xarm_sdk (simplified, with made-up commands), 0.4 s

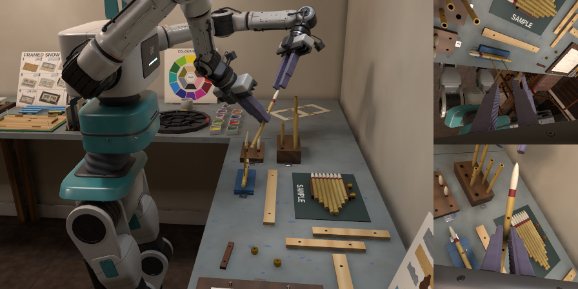R 465 51 217, 61 30 -73, 71 -62 33, 11. L 518 169 290, -35 -57 -74, 55 -77 33, 24. Base. Camera 447 -1201 628, -9 92 -37, 100 9 -3
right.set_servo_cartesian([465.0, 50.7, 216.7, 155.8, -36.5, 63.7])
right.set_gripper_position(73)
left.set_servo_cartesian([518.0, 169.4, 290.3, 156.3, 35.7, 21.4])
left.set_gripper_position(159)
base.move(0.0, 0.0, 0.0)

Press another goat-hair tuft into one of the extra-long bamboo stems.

right.set_servo_cartesian([442.4, 44.5, 197.8, 164.5, -20.4, 71.8])
right.set_gripper_position(0)
left.set_servo_cartesian([488.7, 226.8, 216.4, 165.2, 18.9, 12.2])
base.move(0.1, 0.1, 0.0)
